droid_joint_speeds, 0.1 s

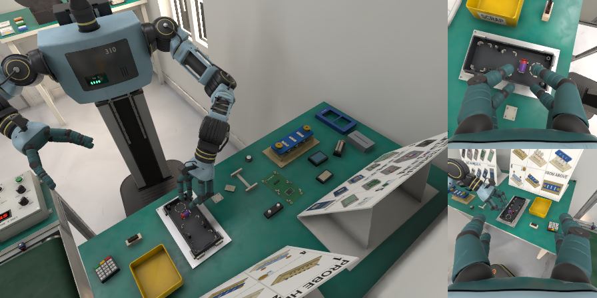R joints 31 69 -17 136 -106 56 -68, 480 -157 260, 65 56 -51, 60 -79 -11, 112, tips 19 -66 131, 19 66 131, -19 66 131, -19 -66 131. L joints 52 28 -44 80 70 -76 56, 597 94 70, 23 -51 -83, -92 -40 -1, 26, tips 19 22 131, 19 -21 131, -19 -21 131, -19 21 131. Torso joints 690. Base. Camera 1044 27 741, -63 26 -73, 44 90 -6

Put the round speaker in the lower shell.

[0.01, -0.01, 0.00, 0.00, 0.00, 0.00, 0.00, 0.00, 0.000, 0.000, 0.000, 0.000, 0.000, 0.000, 0.000, 0.000, 0.000, 0.000, 0.000, 0.000, -0.41, 0.69, 0.16, 0.83, -0.29, 0.22, 1.15, 0.75, 0.000, 0.000, 0.000, 0.000, 0.000, 0.000, 0.000, 0.000, 0.000, 0.000, 0.000, 0.000, -0.001, 0.000, 0.000, 0.00]
